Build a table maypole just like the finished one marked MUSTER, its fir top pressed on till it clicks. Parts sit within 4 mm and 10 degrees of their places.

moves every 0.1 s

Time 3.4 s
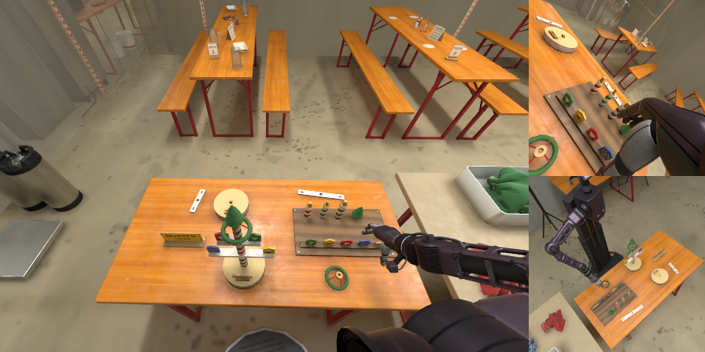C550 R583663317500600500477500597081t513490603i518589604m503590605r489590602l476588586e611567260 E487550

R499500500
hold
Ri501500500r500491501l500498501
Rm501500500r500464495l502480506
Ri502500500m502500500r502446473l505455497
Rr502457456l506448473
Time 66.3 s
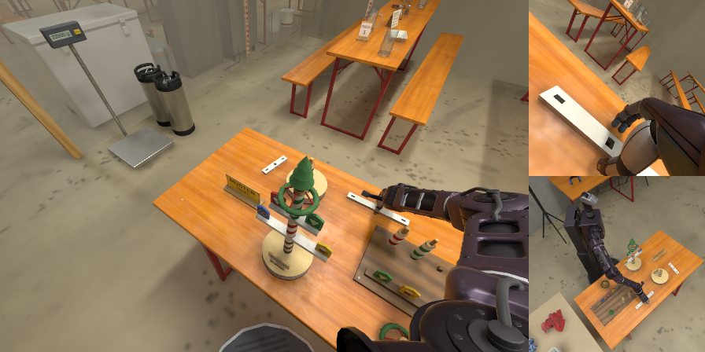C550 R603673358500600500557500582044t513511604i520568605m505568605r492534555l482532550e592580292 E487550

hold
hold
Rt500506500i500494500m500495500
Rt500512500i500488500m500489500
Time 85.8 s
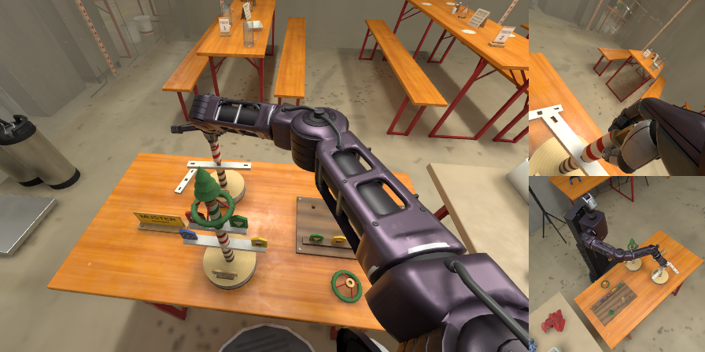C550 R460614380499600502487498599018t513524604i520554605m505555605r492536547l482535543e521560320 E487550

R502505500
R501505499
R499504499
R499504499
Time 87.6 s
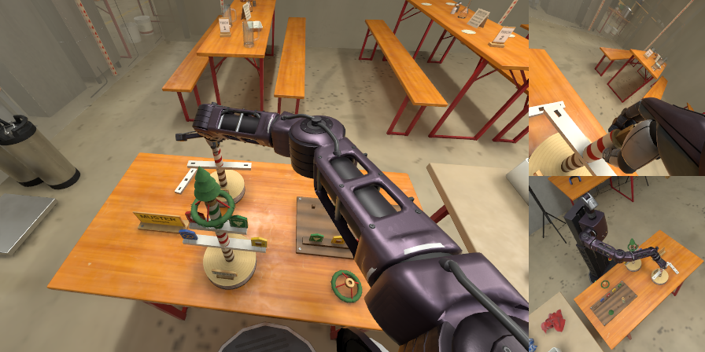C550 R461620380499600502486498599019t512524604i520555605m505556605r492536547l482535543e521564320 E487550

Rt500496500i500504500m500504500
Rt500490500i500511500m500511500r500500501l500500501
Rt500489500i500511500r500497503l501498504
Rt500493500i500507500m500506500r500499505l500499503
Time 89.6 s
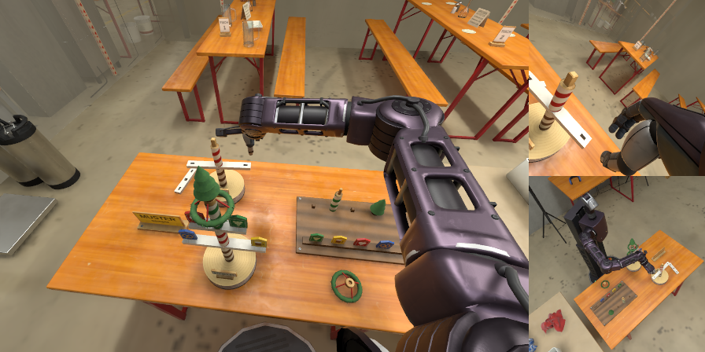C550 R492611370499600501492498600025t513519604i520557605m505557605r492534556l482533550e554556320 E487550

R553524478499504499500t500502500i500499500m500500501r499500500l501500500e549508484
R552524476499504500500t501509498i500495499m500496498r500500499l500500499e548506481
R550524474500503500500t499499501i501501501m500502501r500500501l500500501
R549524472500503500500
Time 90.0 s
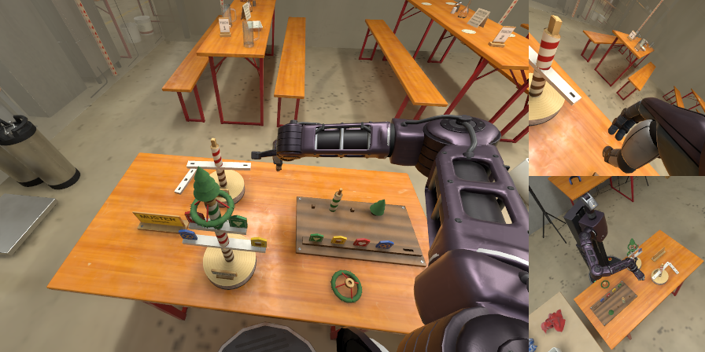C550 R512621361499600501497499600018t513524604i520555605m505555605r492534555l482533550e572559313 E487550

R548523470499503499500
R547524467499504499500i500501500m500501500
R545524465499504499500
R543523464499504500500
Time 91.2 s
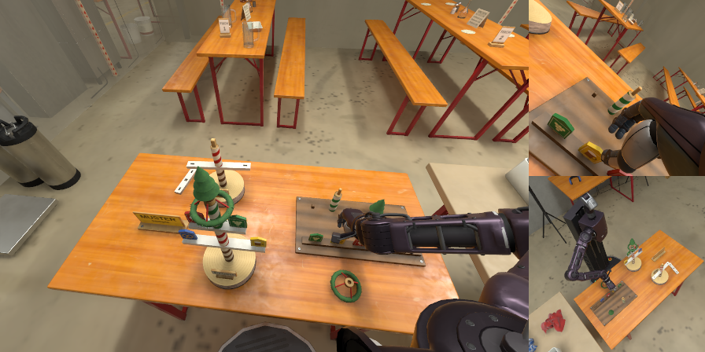C550 R557650323500600500510500599022t512522605i520556605m505557605r492534556l482533551e605565279 E487550

R502514498
hold
hold
hold
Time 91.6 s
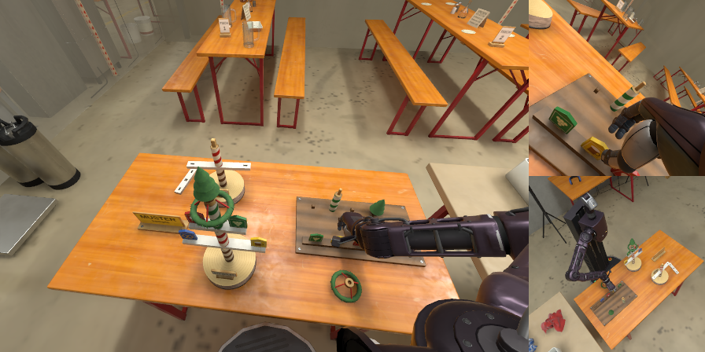C550 R558653323500600500510500599022t512522605i520556605m505557605r492534556l482533551e605566279 E487550

R498511500500501500500
R498523500
R498526500500501499500e490513513
R499519500
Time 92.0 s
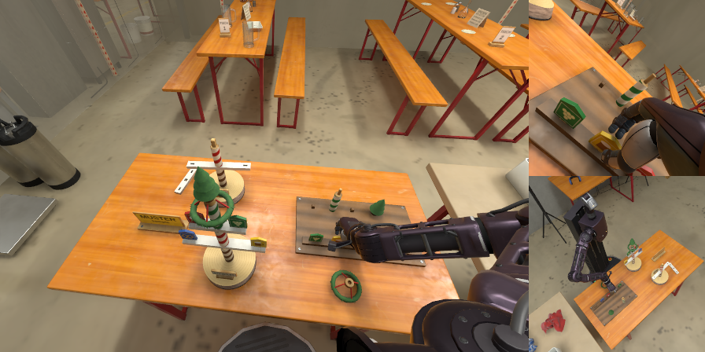C550 R557660323500600500511500599022t512522605i520556605m505557605r492534556l482533551e602570282 E487550

R499509501
R499504499
hold
Rt500506500i500495500m500495500
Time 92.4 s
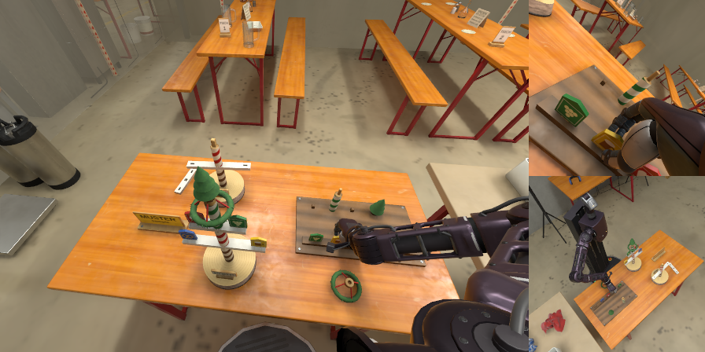C550 R557662323500600500512500599022t512522605i520556605m505557605r492534556l482533551e601571284 E487550

hold
Ri500495500m500495500
Rt500505500i500494500m500495500
Rt500505500i500495500m500495500
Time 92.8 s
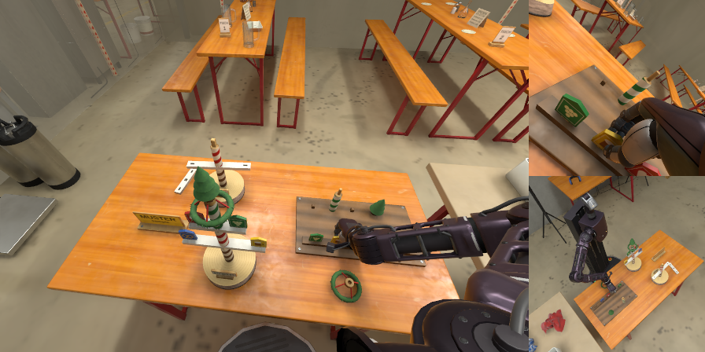C550 R557662323500600500511500599008t512529605i520549606m505550605r492534556l482533551e601571284 E487550

Rt500505500i500494500m500495500
Rt500505500i500494500m500495500
Rt500500499
Rt501507497i499497498m500497498r500500499l500500499
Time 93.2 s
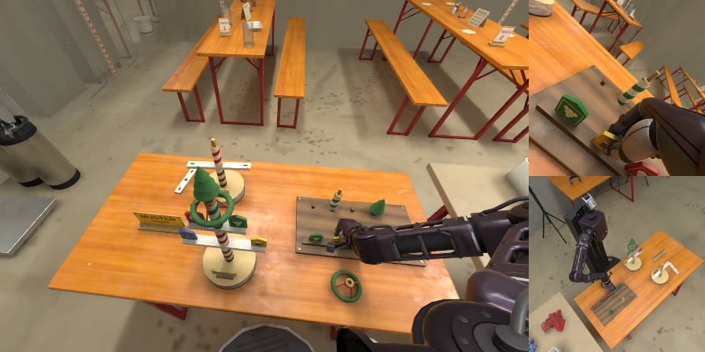C550 R557662323500600500511500599003t512529605i521545606m505546606r492534556l482533551e601571284 E487550

Rt502513495i498495497m499496497r500500497l501500498
Rt502518493i498495496m499495496
Rt502516494i498494497l501500498
Ri498493497m500494497r500500498l501500498
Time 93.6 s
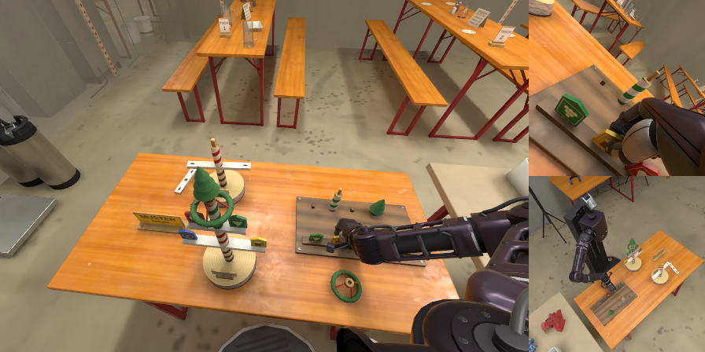C550 R557662323500600500512500599001t512532604i520546605m505547605r492534553l483533548e601571284 E487550

Rt502514495i498492497r500500498
Rr500500498l500500498
hold
R500498500r500500498l500500498
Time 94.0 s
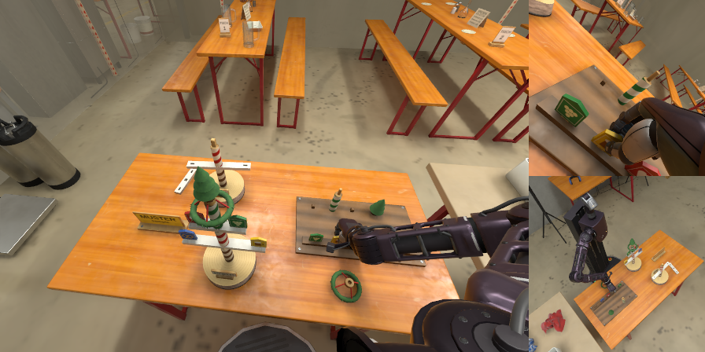C550 R557662323500600500511500599001t512532604i520546605m505547605r492533551l482533546e601571284 E487550

R500495500501499500500
R500490500
R499485500r500501498l500501498
R499485500
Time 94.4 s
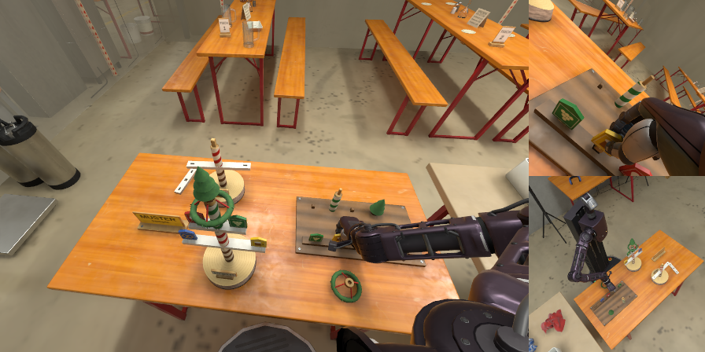C550 R557658323500600501511499599001t512532604i520546605m505547605r492534549l482533544e602569282 E487550

hold
hold
Rr499501499l500501500
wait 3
R490494511
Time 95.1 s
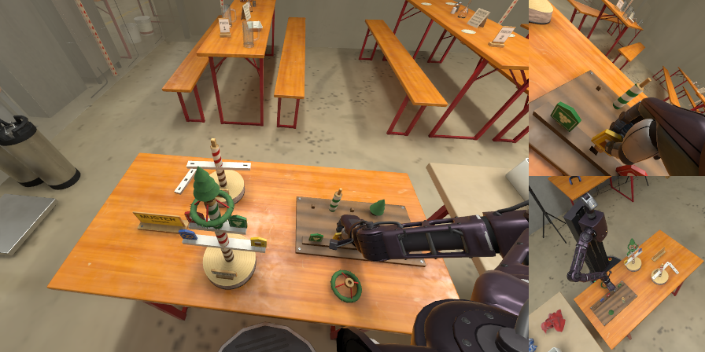C550 R558657323500600501511499599001t512532604i520546605m505547605r491535547l482535543e603568281 E487550

R480487524
R471482536
R467479540e480499529
R465478542500499500500e476497532
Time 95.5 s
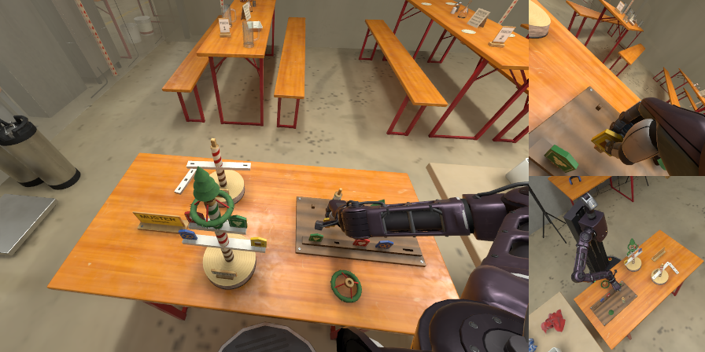C550 R548651335500600500511499599001t512533604i520546605m505547605r491535547l482535543e598569289 E487550

R464477542e474496532
R462477541e472496531
R461477538e470496530
R459477536e467495529
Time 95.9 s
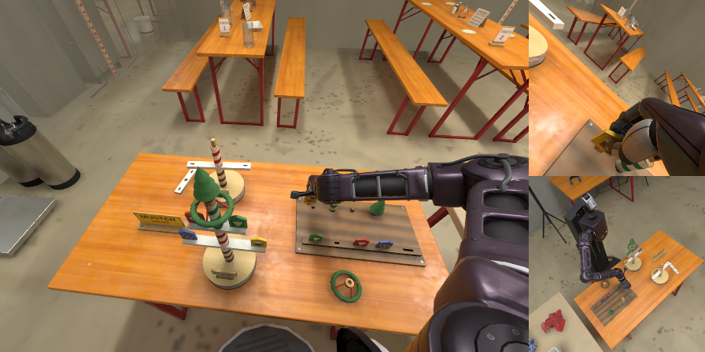C550 R534642351500600500510500600001t512533604i520546605m505547605r491535547l482535543e587567302 E487550

R457477534501499499500e464496528
R455477532e461495527
R454477529e461493524
R452477527e459492522
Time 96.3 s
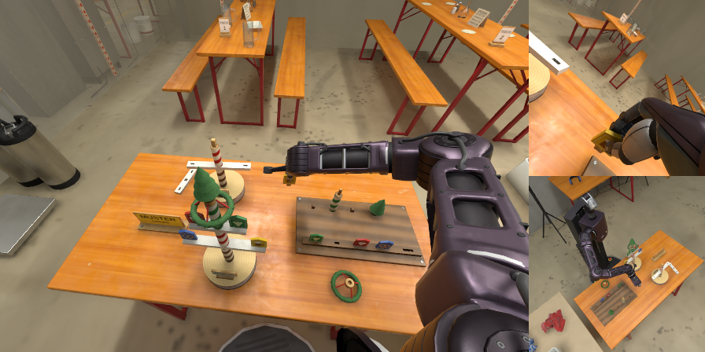C550 R517634364501600501509499600001t512533604i520546605m505547605r491535547l482535543e572565312 E487550

R450477524e456493520
R449477521500499500500e455494517
R448477520e453493514
R449480519501499500500e450493512
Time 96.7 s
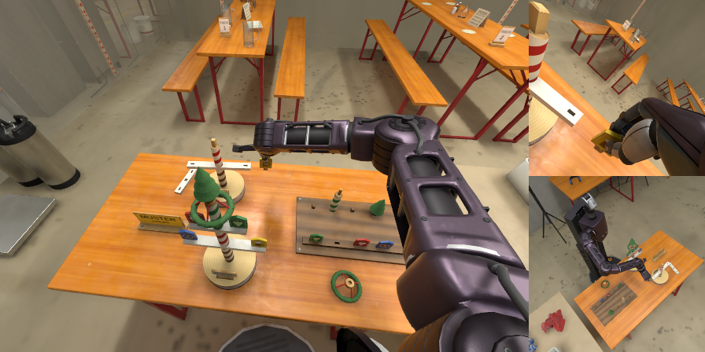C550 R498625373501600500508500600001t512533604i520546605m505547605r491535547l482535543e554563319 E487550

R451485518
R464498513
R479511507
R493514501
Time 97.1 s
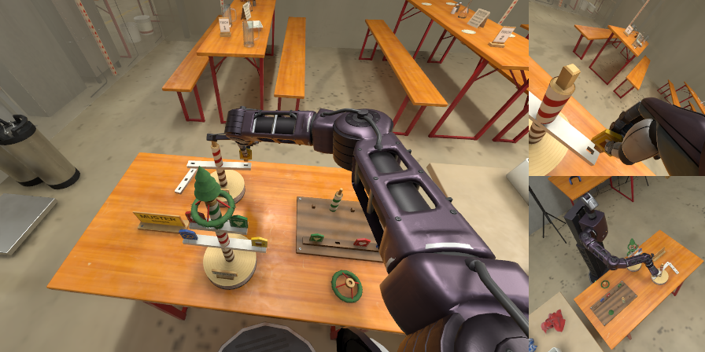C550 R484623379501600501508499600001t512533604i520546605m505547605r491535547l482535543e539563321 E487550

hold
hold
hold
hold
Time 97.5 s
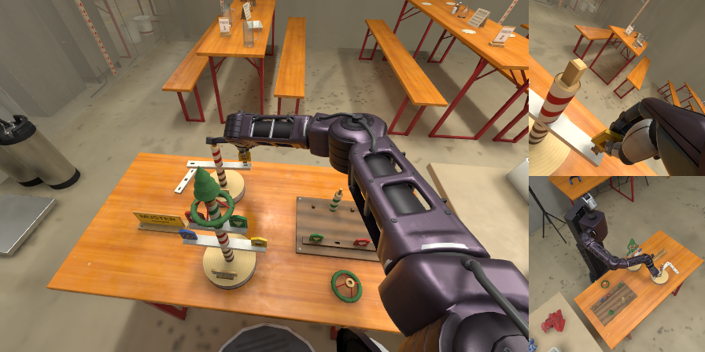C550 R483625379501600501508499600001t512533604i520546605m505547605r491535547l482535543e538564321 E487550

R499501499
R499503498501499499500
R499505498502499498500t501513496m499493497r500501499l500500499
R499505498
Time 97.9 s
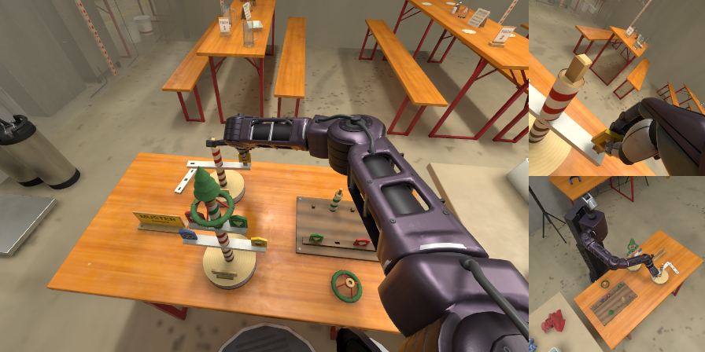C550 R483626379502600503507497600001t512532604i520546605m505547605r491536547l482535543e538564321 E487550

R499504499
R499504499
R500504499
R500505499
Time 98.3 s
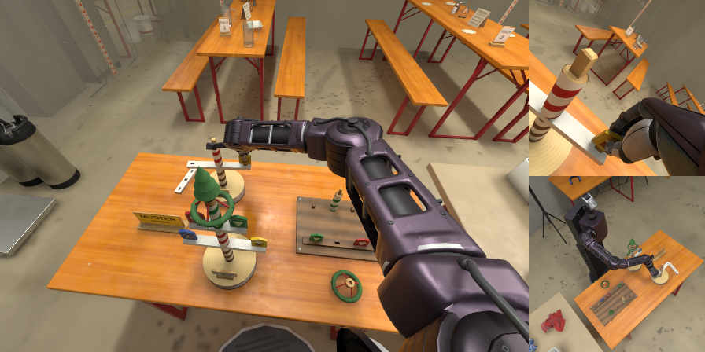C550 R483628379502600503507497600001t512532604i520546605m505547605r491536547l482535542e538566321 E487550

R499505498
R499505497
R499504496
hold
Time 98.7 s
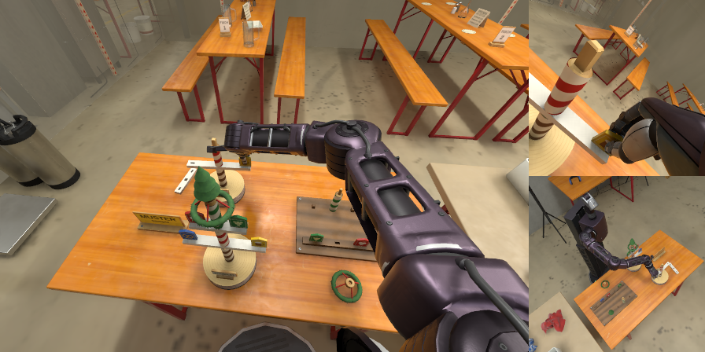C550 R483630378502600503507497600001t512532604i520546605m505547605r491536547l482535542e537567321 E487550

hold
hold
Rt501510496i499494498m500495497
Rt500504499i500498499m500498499
Rt500499500i500501500m500501500
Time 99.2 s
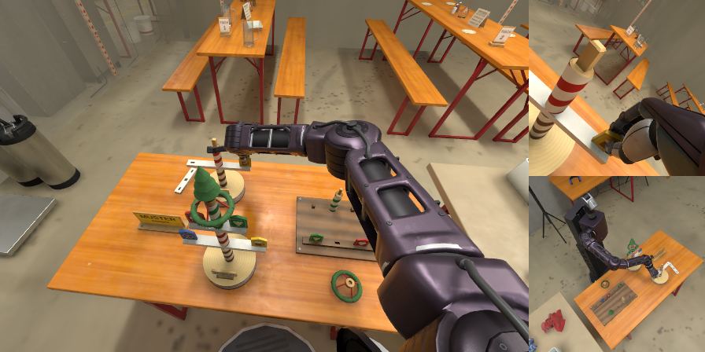C550 R483630378502600503507497600002t512532604i521546605m505547605r491536547l482535542e538567321 E487550

Rt500497500i500503500m500503500
Rt500495500i500505500m500505500
Rt500491500i499509500m500509500r500499503l501498502
Rt501493500i499507500m500506500l500499504
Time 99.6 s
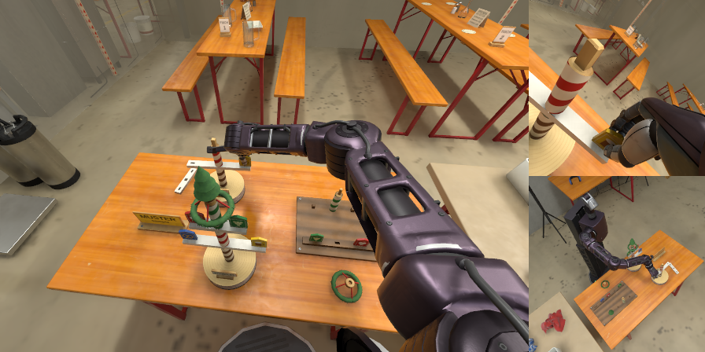C550 R483630378502600503507497600013t512527605i520552605m505552605r491536547l482534543e538567321 E487550

Rt501496500r500498506
Ri500501500r500499503l500500505
hold
Rr500500502l501499503
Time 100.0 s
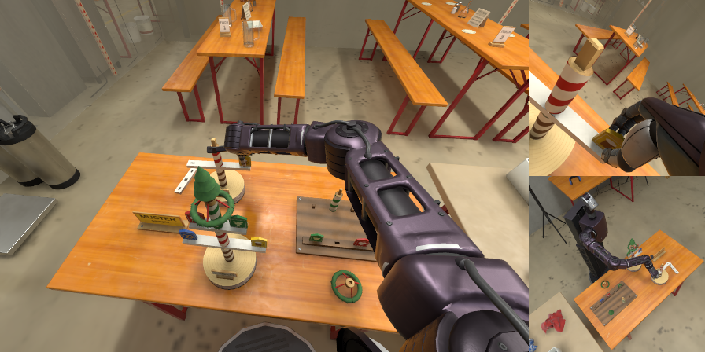C550 R483630378502600503507497600020t513523605i520556605m505556605r492534552l482533548e538567321 E487550

Rl500500501
R499497499l501500501
R499488499r500500502
R502478498t500499500i500501500m501501500
R513470492
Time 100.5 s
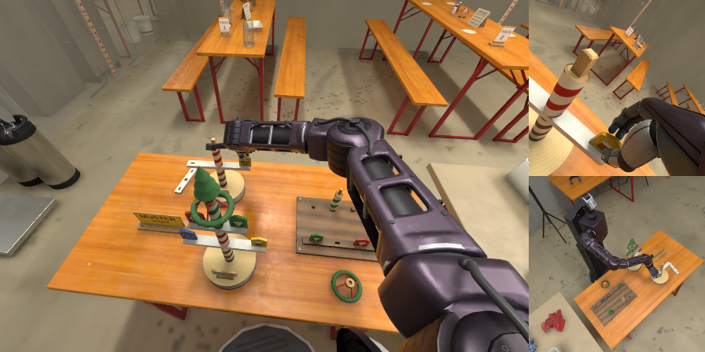C550 R483626378502600503507497600021t513523605i520556605m505556605r492534555l482533550e539565321 E487550

R527469484e536477500
R541478477499501500500
R550492473e553483491
R554503470e555488486
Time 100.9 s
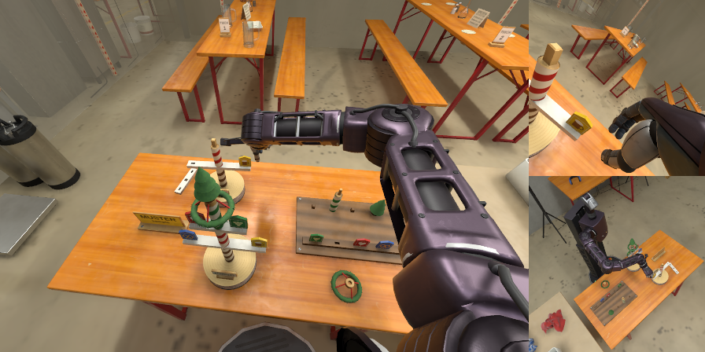C550 R497618371502600503507497600022t513522605i520557605m506557605r492534555l482533550e555558320 E487550

R554508469499500500500e553494482
R553511469e554498477
R553513470499501500500
R553512470
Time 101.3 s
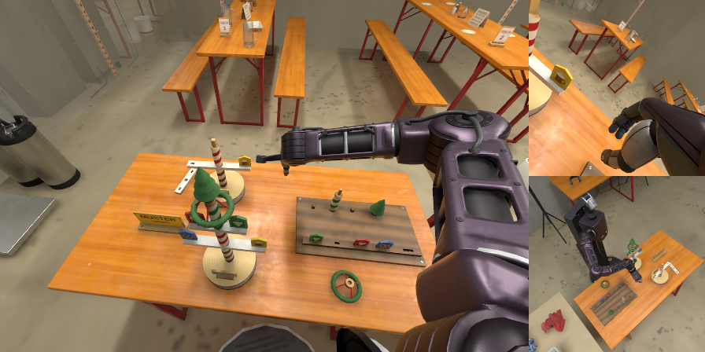C550 R518622359502600503508497600022t513522605i520557605m506557605r492534555l482533550e576557311 E487550

R553512470499501500500
R553512470
R553512470499500501500
R552511471
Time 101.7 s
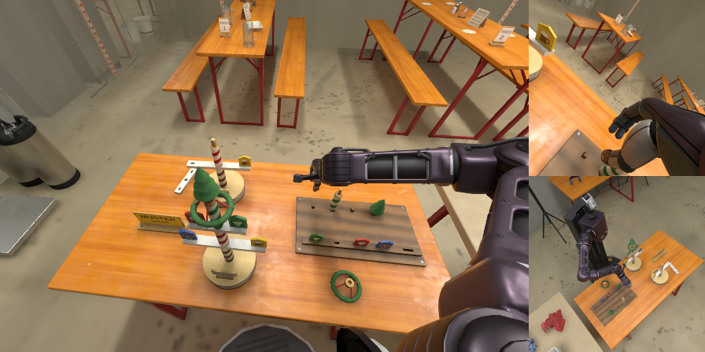C550 R539627348501600502508498600022t513522605i520557605m506557605r492534555l482533550e594558297 E487550

R553512470499501500500
R553512470
R554512470499501500500
R552512471
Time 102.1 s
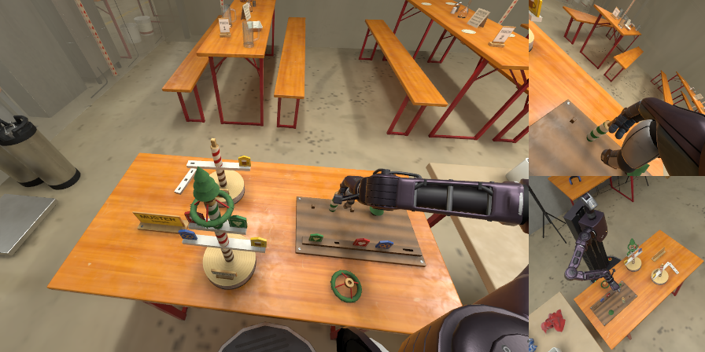C550 R559632337501600501509499600022t513522605i520557605m506557605r492534555l482533550e607558277 E487550

R553513471
R552515472499501500500
R552518472
R547525475
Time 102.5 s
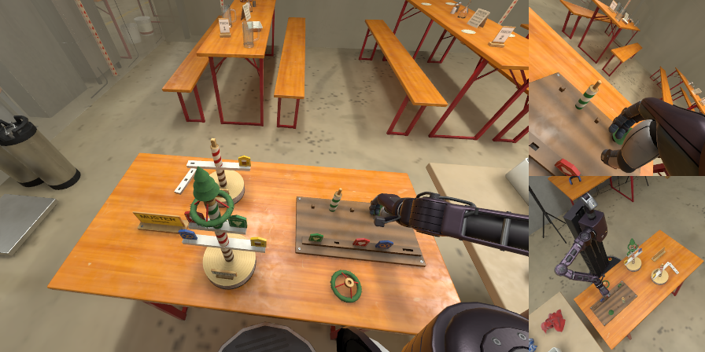C550 R580637326500600500510500599022t513522605i520557605m506557605r492534555l482533550e612555259 E487550

R541531477
R527533485
R514531492
R503520498
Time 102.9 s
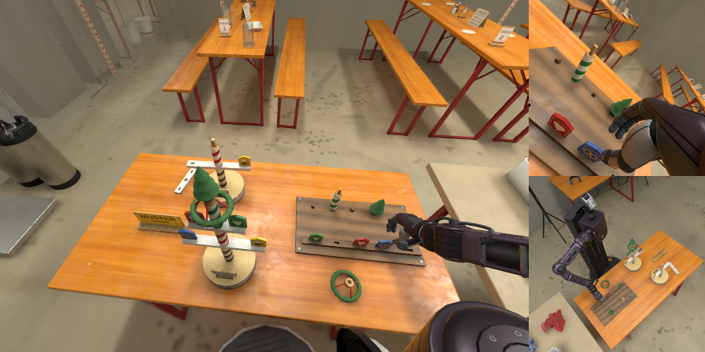C550 R592650319500600500510500599022t513522605i520557605m506557605r492534555l482533550e613556257 E487550

R499508500500501500500
hold
hold
hold
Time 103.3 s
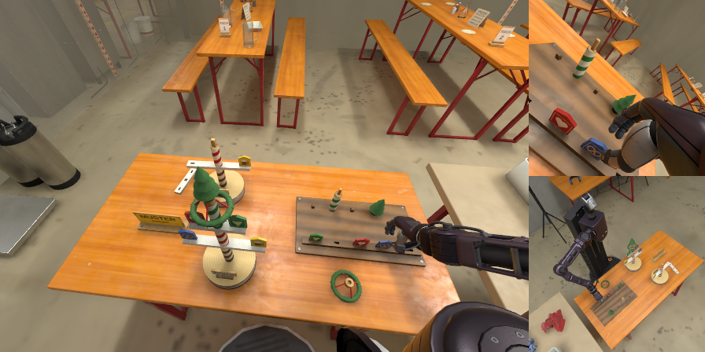C550 R592652319500600500511500599022t513522605i520557605m506557605r492534555l482533550e612557258 E487550

hold
hold
R499500501
hold
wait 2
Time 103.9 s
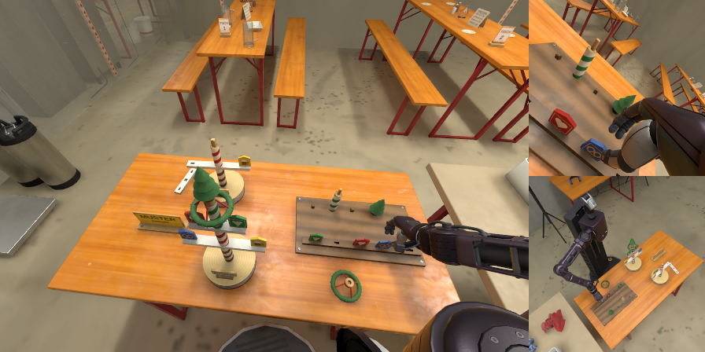C550 R592652319500600500511500599022t513522605i520557605m506557605r492534555l482533550e612557259 E487550

R499512500
R499524500
R499527500500499500500
R499521500
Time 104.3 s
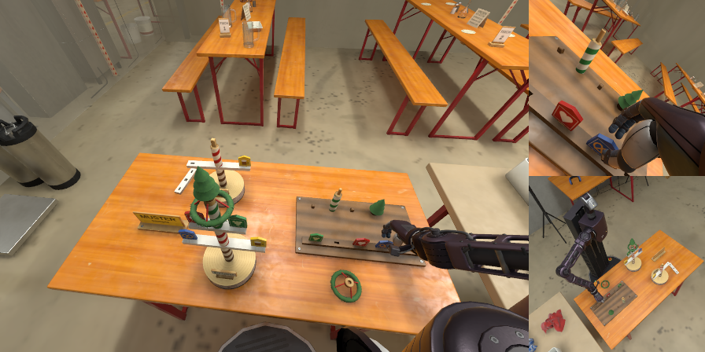C550 R592659319500600500511500599022t513522605i520557605m506557605r492534555l482533550e611559265 E487550

R499512500
R499504500
hold
Rt500506500i500495500m500495500
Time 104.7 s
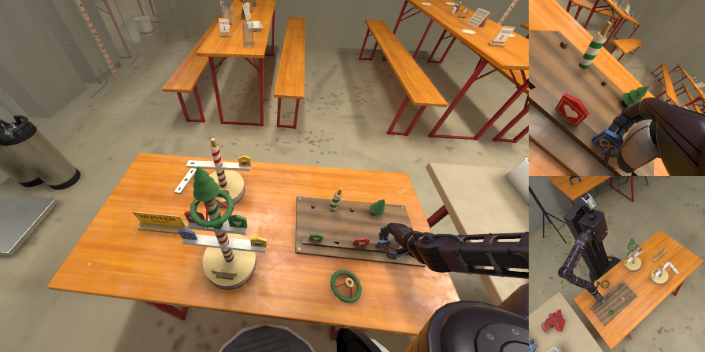C550 R592662319500600500510500599022t513522605i520557605m506557605r492534555l482533550e610560269 E487550

hold
Rt500506500i500495500m500495500
Rt500505500i500495500m500495500
Rt500505500i500495500m500495500
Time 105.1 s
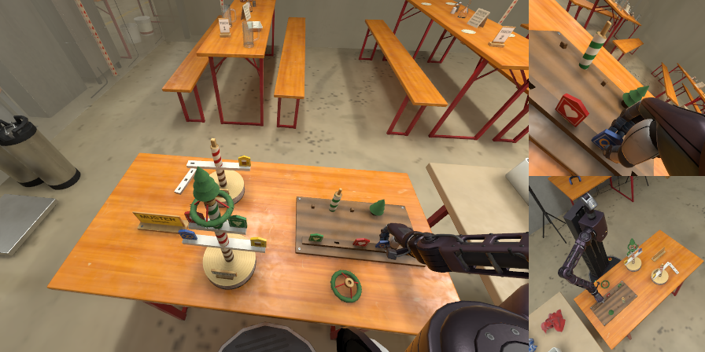C550 R592662319500600500510500599010t513528605i520551605m506551605r492534555l482533550e610560269 E487550

Rt500505500i500494500m500495500
Rt500505500i500494500m500495500
Rt500501500
Rt500507497i499497498m499497498
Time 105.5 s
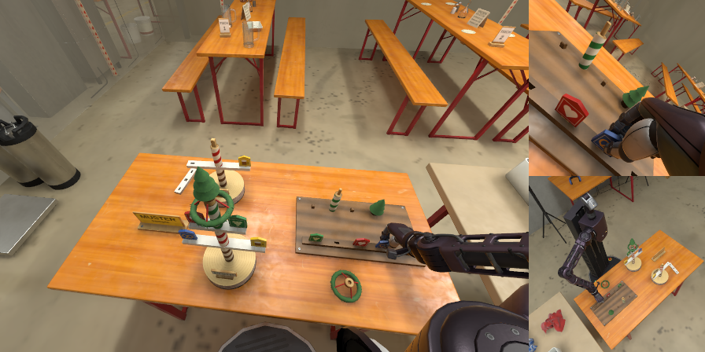C550 R592662319500600500510500599003t513530606i521546606m506546606r492534555l482533550e610560268 E487550

Rt501514495i498496497m499496497r500500498l500500498
Rt502519493i498495497m499494496
Rt502516494r500500497
Ri499492497l501500498
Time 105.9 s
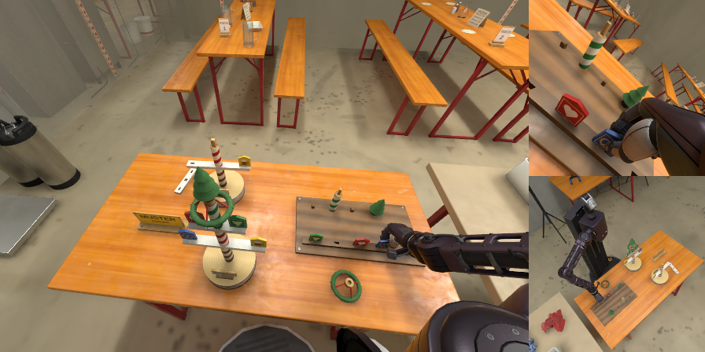C550 R592662319500600500510500599001t512533604i520547605m505546605r492534553l482533548e610560268 E487550

Rr500500498
Rr500500498l501500498
hold
R499498500m499492496r500500498l500500498
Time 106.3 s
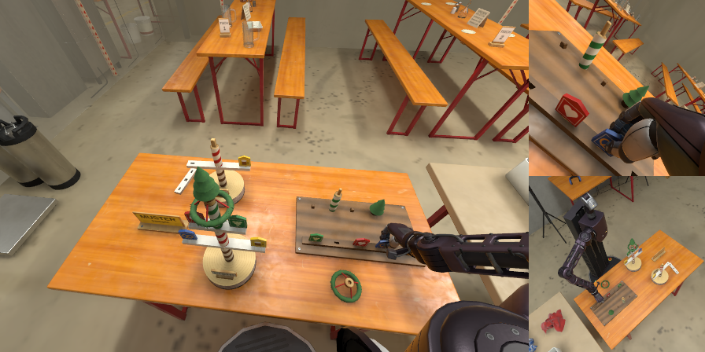C550 R592662319500600500510500599001t513533604i520546605m505547605r492534551l483533546e610560269 E487550

R499495500500500499500
R499489500r500500498l500500498
R499484500
R499484500
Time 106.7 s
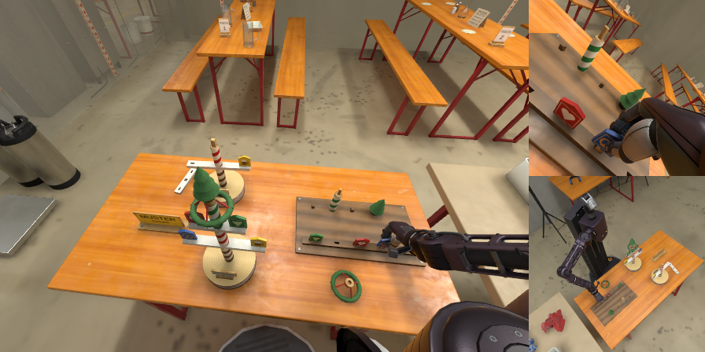C550 R592659319501600500510500599001t512533604i520546605m505546605r492533549l482533544e611559265 E487550

hold
R499497500
hold
Rr500501499l500501499
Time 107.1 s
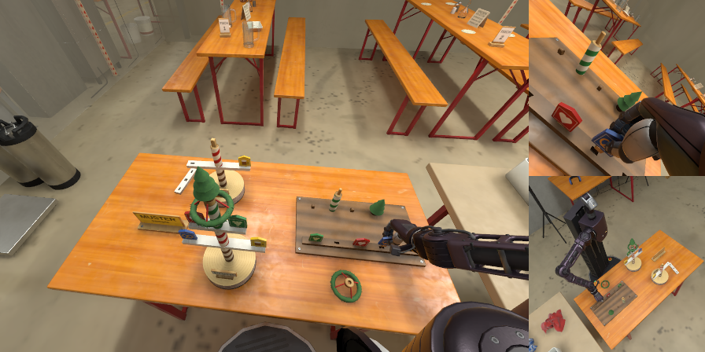C550 R592657319500600500510500599001t512533604i520546605m505546605r492533548l482533544e611558263 E487550

hold
hold
R499498500
R499495500r499501500l500501500e500495501
R499489500e500489502
